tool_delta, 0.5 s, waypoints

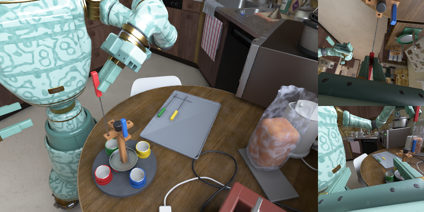R -391 386 420, 72 7 69, 69 -11 -71, 110. L -138 271 404, -56 67 -49, 65 0 -76, 11. Base. Camera 648, 1 64 77, 100 -1 0

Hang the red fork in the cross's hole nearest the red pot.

R500500500 L565499559500500500489
